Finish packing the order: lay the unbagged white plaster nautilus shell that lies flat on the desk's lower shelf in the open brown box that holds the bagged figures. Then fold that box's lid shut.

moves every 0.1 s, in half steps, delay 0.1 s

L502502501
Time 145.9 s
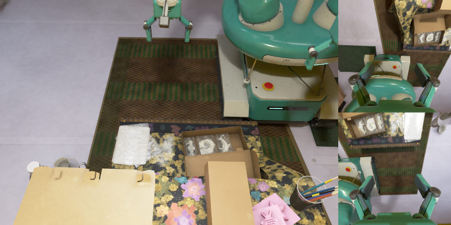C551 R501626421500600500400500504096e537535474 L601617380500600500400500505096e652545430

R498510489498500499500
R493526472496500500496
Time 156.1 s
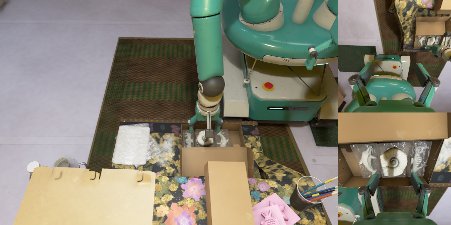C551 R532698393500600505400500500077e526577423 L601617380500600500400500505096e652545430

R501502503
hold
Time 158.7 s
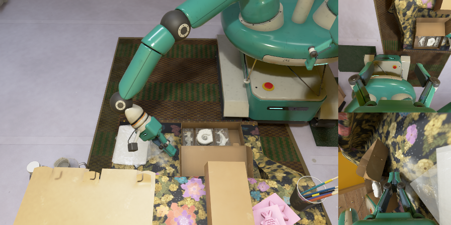C551 R502702372566564461436575514000e507624435 L601617380500600500400500505096e652545430

R516502491
R530504481499498502500
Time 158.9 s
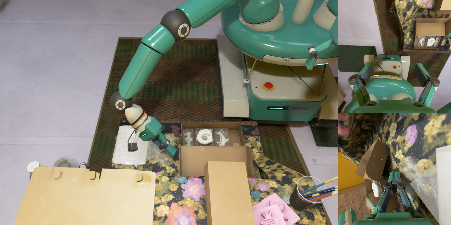C551 R504702371566564461436575514000e507623434 L601617380500600500400500505096e652545430

R533504474
R527502467500498500500
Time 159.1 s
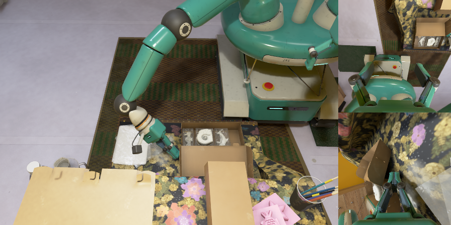C551 R507703368566564462435575513000e508622432 L601617380500600500400500505096e652545430

R518498462
R508492460
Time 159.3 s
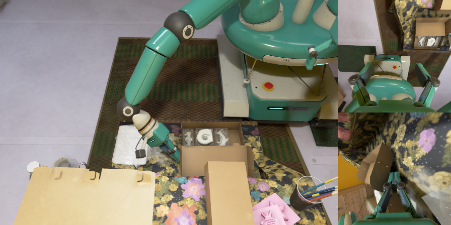C551 R509703364567564462435575513000e511625430 L601617380500600500400500505096e652545430

R502480465
R503466469
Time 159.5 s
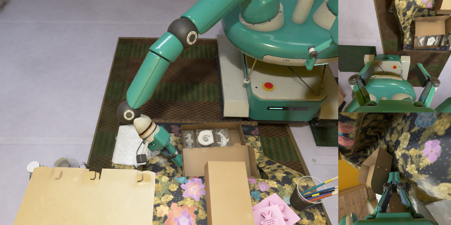C551 R510701361567564462435575513000e512627429 L601617380500600500400500505096e652545430

R501452481
R500444494
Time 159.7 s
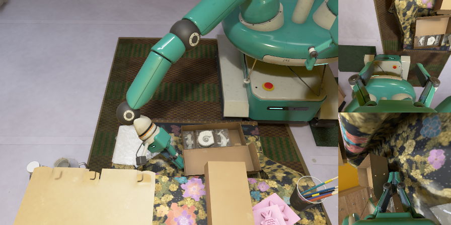C551 R510696358567564462435575513000e513625427 L601617380500600500400500505096e652545430

R502440507
R501440520
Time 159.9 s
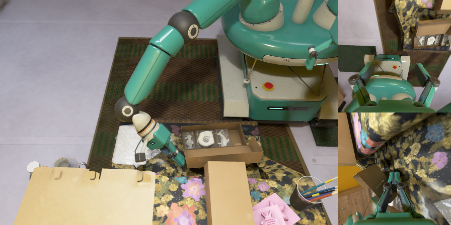C551 R510689358567564462435575513000e512616428 L601617380500600500400500505096e652545430

R499444536
R502452548
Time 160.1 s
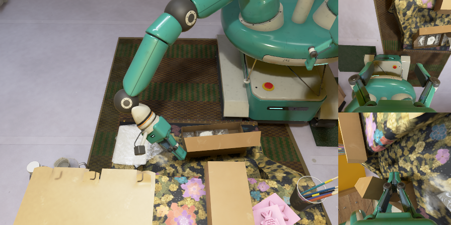C551 R510683362566564462435575513000e509605430 L601617380500600500400500505096e652545430

R504464559
R505476566
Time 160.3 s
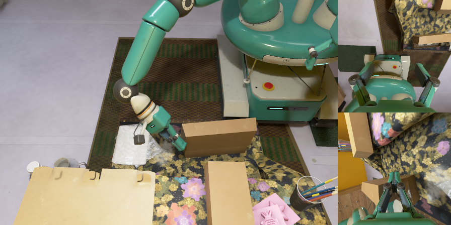C551 R510679368566564462435575513000e507597434 L601617380500600500400500505096e652545430

R506492570
R510506570
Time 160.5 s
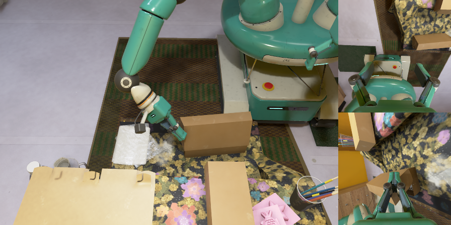C551 R511677375566564461435575513000e506591438 L601617380500600500400500505096e652545430

R512522566
R513536558
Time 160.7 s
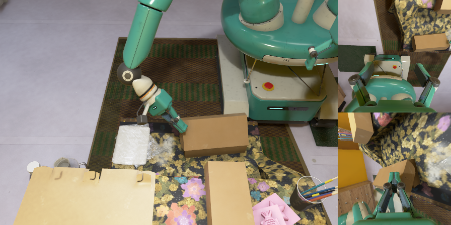C551 R512679383566564462435575513000e504588441 L601617380500600500400500505096e652545430

R511544547
R509548533
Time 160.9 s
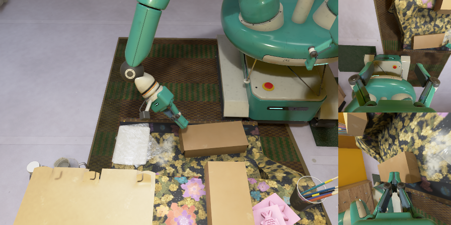C551 R513684388567564462435575513000e503590443 L601617380500600500400500505096e652545430

R508544520
R505536510
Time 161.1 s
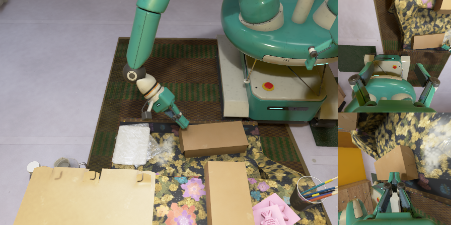C551 R514689390567564462436575513000e502593444 L601617380500600500400500505096e652545430

R500520504
hold
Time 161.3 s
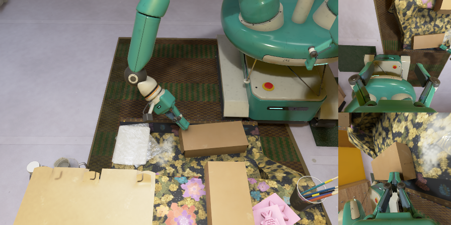C551 R514691391567564462435575513000e501595443 L601617380500600500400500505096e652545430

hold
R497486503500500500510
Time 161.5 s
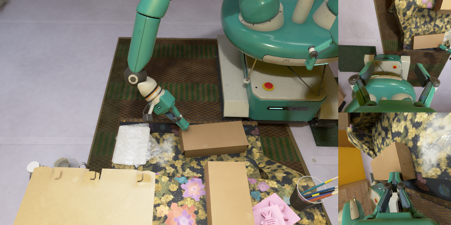C551 R514691391567564462435575513000e501595443 L601617380500600500400500505096e652545430

R491468507500500500535
R481448510
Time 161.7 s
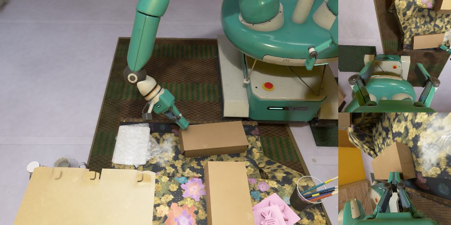C551 R513688392567564462435575513000e501592444 L601617380500600500400500505096e652545430

R474434514499500502540
R470430517500498500540
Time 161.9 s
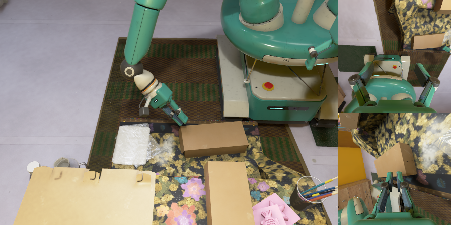C551 R510681393566564462435575513022e502587447 L601617380500600500400500505096e652545430

R470434519500498500540
R473450516500500500540
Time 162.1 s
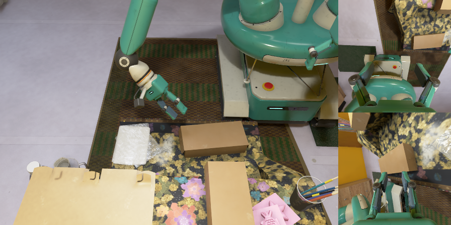C551 R506674395567564462435575513050e502582449 L601617380500600500400500505096e652545430

R483466511500500500540
R492486505500500500531
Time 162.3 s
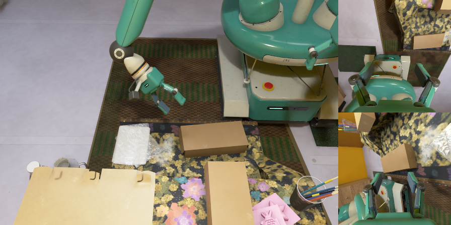C551 R504669396566564462435575513078e503579451 L601617380500600500400500505096e652545430

hold
hold
